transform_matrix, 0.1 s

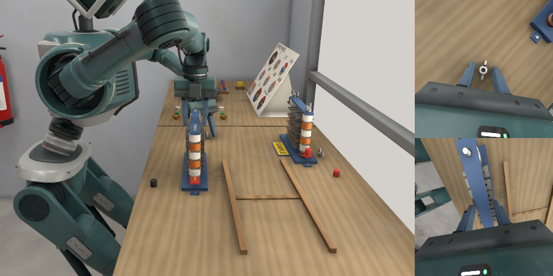R 333 -100 156, 0 0 -100, 100 -1 0, 42. L 378 188 17, 25 -43 -87, -87 -50 0, 38. Base. Camera 338 -1173 490, 3 94 -34, 100 -2 1
right matrix: 0.006 1.000 -0.001 0.333 1.000 -0.006 -0.001 -0.100 -0.001 -0.001 -1.000 0.156; gripper: 0.042
left matrix: 0.432 -0.867 0.248 0.378 -0.753 -0.498 -0.430 0.188 0.497 -0.001 -0.868 0.017; gripper: 0.038
base: 0.000 0.000 0.000

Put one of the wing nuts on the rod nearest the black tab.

right matrix: 0.006 1.000 -0.001 0.333 1.000 -0.006 0.000 -0.100 0.000 -0.001 -1.000 0.156
left matrix: 0.431 -0.867 0.249 0.378 -0.753 -0.498 -0.430 0.189 0.497 -0.002 -0.868 0.017; gripper: 0.000
